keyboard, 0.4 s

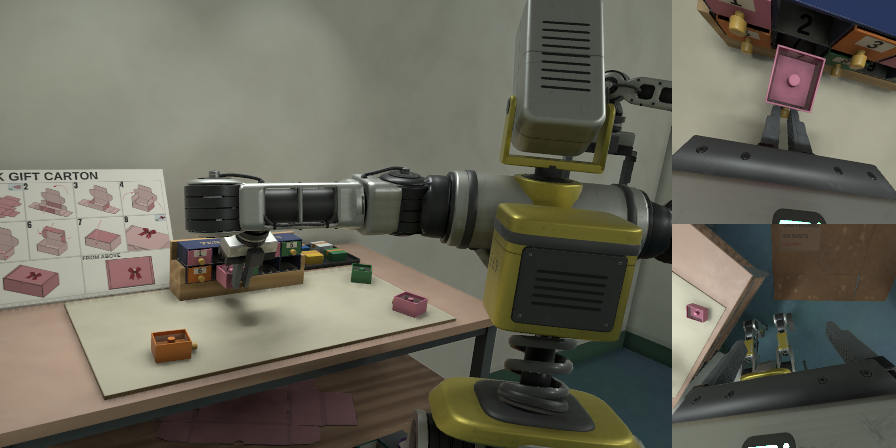R 561 148 1147, 0 100 0, 100 0 -7, 110. L -174 419 1131, -18 93 31, 83 -3 56, 12. Base. Camera 490, 2 23 97, 100 -9 0

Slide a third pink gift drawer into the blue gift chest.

L> a6 w6 k1 q1 l1 x12
